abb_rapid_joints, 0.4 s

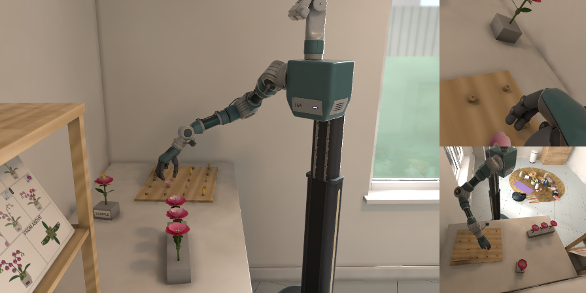R joints -36 50 27 85 69 -37 -16, 332 -574 71, 1 0 -100, 98 -21 1, 44, tips 15 17 125, 24 76 126, 7 76 125, -10 40 66, -21 39 60. Torso joints 849. Base. Camera 1376 856 727, -67 -69 -28, -72 69 0
MoveAbsJ [-36.2,50.3,27.2,84.7,69.2,-36.7,-16.0], vmax, fine, tool0;
g_MoveTo 44.2;
Set_thumb [14.5,16.9,124.7];
Set_index [23.6,76.0,125.5];
Set_middle [6.6,76.3,125.4];
Set_ring [-10.1,40.1,66.0];
Set_little [-21.2,39.2,59.9];
Set_torso [848.9];
Set_base [0.0,0.0,0.0];

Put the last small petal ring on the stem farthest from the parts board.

MoveAbsJ [-34.3,49.9,24.5,81.8,71.1,-34.9,-19.3], vmax, fine, tool0;
g_MoveTo 44.4;
Set_thumb [14.6,16.8,124.8];
Set_index [24.1,75.8,125.5];
Set_middle [6.5,76.4,125.4];
Set_ring [-10.2,39.9,65.9];
Set_little [-20.5,38.5,59.3];
